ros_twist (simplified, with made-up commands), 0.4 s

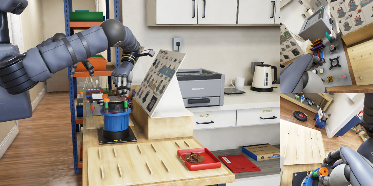R 499 -133 208, -3 -2 -100, -82 -57 4, 18, tips 15 29 125, 24 61 125, 7 62 126, -10 43 56, -22 42 51. L 471 305 240, 0 0 -100, -100 0 0, 96, tips 15 12 123, 21 -106 124, 4 -106 125, -13 -107 122, -28 -104 102. Base. Camera -62 -1149 446, 52 83 -20, 85 -53 -1

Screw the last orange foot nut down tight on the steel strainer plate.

right_twist: {linear: {x: 0.001, y: -0.003, z: -0.013}, angular: {x: 0.02, y: 0.03, z: 0.00}}
right_gripper: {position: 0.003}
right_thumb: {thumb_x: 0.000, thumb_y: 0.000, thumb_z: 0.000}
right_index: {index_x: 0.000, index_y: 0.000, index_z: 0.000}
right_middle: {middle_x: 0.000, middle_y: 0.000, middle_z: 0.000}
right_ring: {ring_x: 0.000, ring_y: 0.000, ring_z: 0.000}
right_little: {little_x: 0.000, little_y: 0.000, little_z: 0.000}
left_twist: {linear: {x: 0.000, y: 0.000, z: 0.000}, angular: {x: 0.00, y: 0.00, z: 0.00}}
left_gripper: {position: 0.096}
left_thumb: {thumb_x: 0.000, thumb_y: 0.000, thumb_z: 0.000}
left_index: {index_x: 0.000, index_y: 0.000, index_z: 0.000}
left_middle: {middle_x: 0.000, middle_y: 0.000, middle_z: 0.000}
left_ring: {ring_x: 0.000, ring_y: 0.000, ring_z: 0.000}
left_little: {little_x: 0.000, little_y: 0.000, little_z: 0.000}
cmd_vel: {linear: {x: 0.000, y: 0.000}, angular: {z: 0.000}}
